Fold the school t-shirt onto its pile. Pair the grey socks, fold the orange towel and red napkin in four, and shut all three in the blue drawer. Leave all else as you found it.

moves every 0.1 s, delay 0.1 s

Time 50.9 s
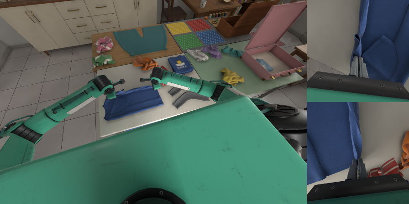C562 R499668371489594533471465589005e593618323 L429657346489594533529535411002e367606264 E482562

R502501492505500502500 L506505480505500502500
R503502493505500502500 L506506481505500502500
R503503493506500502500 L506509482505500502500
R502503493506500502500 L505511484506500502500
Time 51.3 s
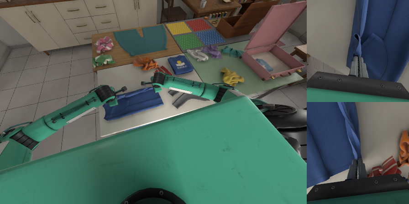C562 R500669368487590541472456586005e597619319 L432660337487590541528543414002e366610257 E482562

R502503494506500502500 L505513484506500502500
R502505494506500501500 L504515485506500502500
R502505495506500501500 L504514488506500502500
R501504496505500502500 L504514490505500501500
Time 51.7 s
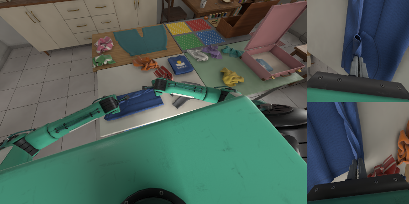C562 R500671366485586549473449582005e599621317 L434665331484586548527551418002e366613253 E482562

R501504496504500502500 L503512492504500501500
R501503497503500501500 L501509495503500501500
R501502498502500500500 L501506496502500501500
R500501499501500500500 L500503498
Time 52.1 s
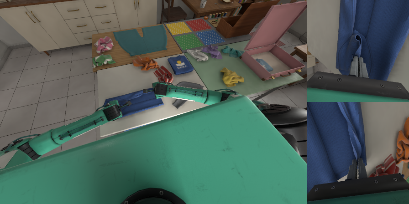C562 R501673365483582554475443578005e601622314 L435671328483583554526556422002e367617248 E482562

L500501499501500500500
hold
hold
R500500499500500500513 L500499499500500500516
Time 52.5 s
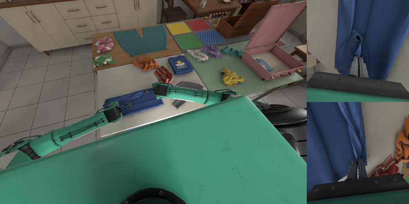C562 R501673365483582555475443578005e601622314 L435672327482582555525557422002e367617248 E482562

hold
R501502498
L501500499
hold
hold
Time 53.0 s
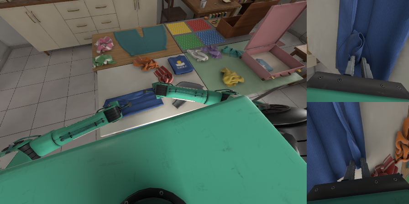C562 R501672365482582555475442578017e601622314 L435672327482582555525557422018e367617248 E482562

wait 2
R502499497499500500505 L501497496500500500503
R503495494499500500511 L502492493499500500510
R503489490498500499500 L503487489498500500500
R504483487498500499506 L504483488498500500506
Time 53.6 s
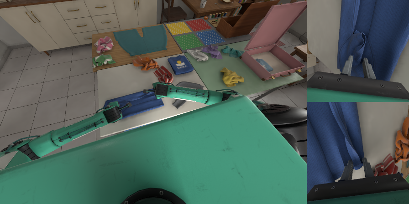C562 R502670362483583553475444579028e602621314 L436669325483583553525556421028e366616248 E482562

R506478484496501500500 L504478492495502500500
R507476480494503500504 L504474497492504500503
R507477481493506501500 L505476503489506500500e499485522
R507481483492509503500 L506480507488508501500e501484526
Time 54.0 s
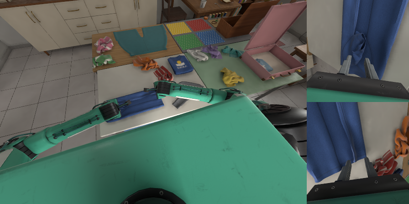C562 R504660355485587548479450584037e604619314 L438659323485588545521547414037e365612253 E482562

R507485485493511504500 L507484509488510502500
R506488487494511504503 L507487509488511501504
R505492489494511503500 L508491509489512501500
R504496489494512504500 L509496510490513501500
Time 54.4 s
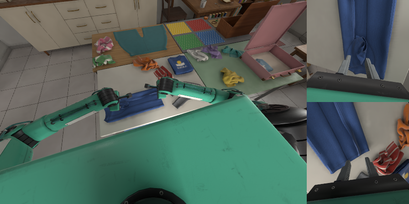C562 R507655350486590542494457590040e605620313 L441654327489594532507533406041e367608261 E482562

R503498489495512504500 L510499510490513501500
R503498490495512504503 L512499511491513500500
R502498490495512504500 L512500511491513500500
R502498490495513504500 L512500511491513500503
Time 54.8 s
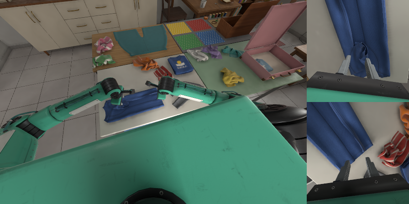C562 R508655345488593535516467593043e604623309 L446654333494598517485516402041e372604272 E482562

R503499491495513503500 L513499511492513499500
R503499491496513503500 L514499512493514499503
R502499491496513504500 L515500512493514499500
R501499491496513504503 L515499512493514499500
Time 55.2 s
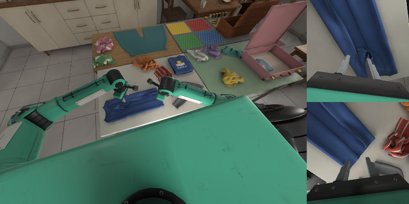C562 R509654342490594532534473590043e603626307 L452654338497600507467506406045e376602279 E482562

R501499491496514503500 L516499512493514498500
R501498492496514503500 L517499512493514498500
R501499492497514503500e495506495 L517499513494515497500
R501499493497514503500 L518499513494515497503
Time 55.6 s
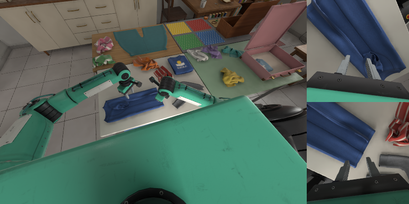C562 R510654338491596528556482581046e601630303 L460654344501600495445496417045e387600289 E482562

R500499493497514503500 L518499514495514497500
R499499494497514504500 L519499514496514497500
R499499494497514503500 L519499514496515497500
R499499494497515503500 L520499514496515496500
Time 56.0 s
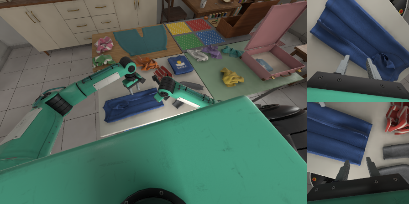C562 R510654336492596525571488569046e599633300 L467654350503599487429493430048e394598295 E482562

R499499495498515503500 L521499515497515496500
R498499495499515503500 L521499515497515496500
R497499496499515504500 L522499515498515496500
R498499497498515504500 L522499515499515496500
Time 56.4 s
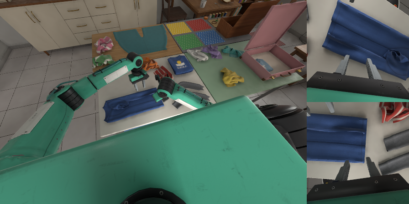C562 R509654334492597523587495549046e594638294 L478654358506598480413495451048e409596303 E482562

R498499497498513503500 L519499513499513496500
R497499497499510502500 L515499511499511497500
R497499498500508501500 L511498508500508498500
R498499499500506501500 L508498505500505498500
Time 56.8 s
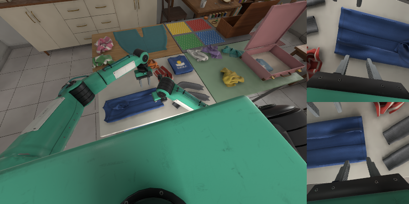C562 R508654333492597522594499535046e591640292 L484654363507597477406498466048e418594306 E482562

L504499502500503499500
hold
hold
hold
